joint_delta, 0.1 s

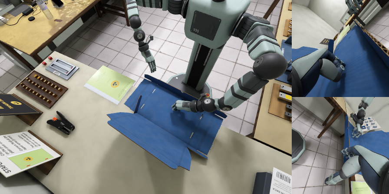R joints 90 77 81 132 48 -4 -105, 350 -196 853, 0 -1 -100, 34 94 -1, 81, tips 12 -10 103, 18 89 104, 3 90 105, -11 90 102. L joints 110 24 7 100 -43 -1 -82, 494 102 811, 17 -32 -93, -40 85 -36, 0, tips 18 -37 68, 14 -43 105, 5 -36 63, -9 -34 56. Torso joints 689. Base. Camera 847 232 1606, -34 -35 -87, -63 77 -6

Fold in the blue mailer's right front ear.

R468475473455460515460500t501500500i500501500m500500500r501501500 L475489505482511503503500t500500500i499491501m500499500r500501500 T499 B500500500
